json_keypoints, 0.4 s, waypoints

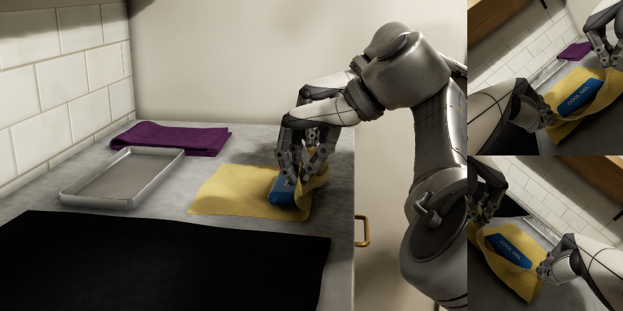R 503 -322 72, 23 5 -97, 95 18 24, 0, tips 17 45 135, 26 51 135, 6 50 135, -11 52 131. L 501 -131 73, 22 -3 -97, -96 16 -23, 0, tips 17 -42 135, 25 -54 136, 6 -53 136, -11 -51 132. Base. Camera 414 616 354, 24 -92 -32, -97 -24 -2
{"right": {"points": [474.7, -328.6, 188.4, 493.4, -324.2, 69.5, 512.4, -320.6, 74.3], "thumb": [17.5, 44.6, 135.0], "index": [26.0, 51.2, 134.6], "middle": [5.8, 50.3, 134.7], "ring": [-11.1, 51.6, 130.9]}, "left": {"points": [474.6, -127.3, 189.5, 491.7, -129.8, 70.3, 510.9, -133.1, 74.8], "thumb": [17.0, -41.8, 134.9], "index": [25.4, -54.3, 135.8], "middle": [6.4, -52.8, 136.3], "ring": [-11.1, -51.5, 131.5]}, "base": [0.0, 0.0, 0.000]}

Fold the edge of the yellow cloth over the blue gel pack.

{"right": {"points": [557.9, -320.8, 180.5, 538.9, -323.7, 61.7, 558.5, -319.9, 60.1], "thumb": [19.5, 64.0, 127.0], "index": [22.6, 42.7, 130.9], "middle": [5.6, 45.9, 132.1], "ring": [-11.1, 51.5, 130.8]}, "left": {"points": [556.2, -133.0, 180.1, 536.9, -129.3, 61.2, 557.0, -132.7, 59.6], "thumb": [19.7, -62.3, 127.4], "index": [21.9, -41.7, 130.6], "middle": [5.8, -45.2, 132.4]}, "base": [0.1, 0.0, 0.000]}
